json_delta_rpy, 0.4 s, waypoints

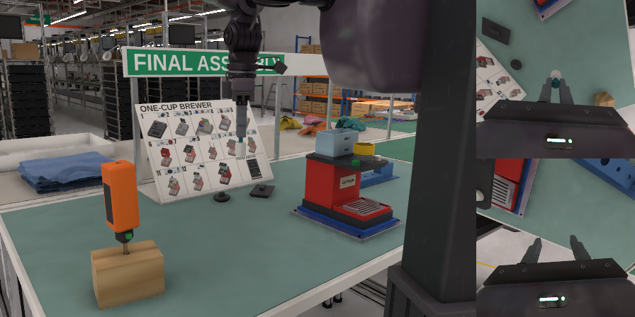R 397 -251 195, 0 0 -100, 86 -51 0, 58. L 348 231 230, 1 1 -100, -100 8 -1, 14. Base. Camera -522 366 374, 96 -14 -23, -14 -99 1

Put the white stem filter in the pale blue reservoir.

{"right": {"position": {"x": -0.9, "y": -0.8, "z": 0.0}, "rotation": {"roll": 0.0, "pitch": -0.1, "yaw": -0.1}}, "left": {"position": {"x": 19.3, "y": -137.4, "z": 59.4}, "rotation": {"roll": 0.1, "pitch": 0.3, "yaw": -25.5}, "grip": 0.07}}
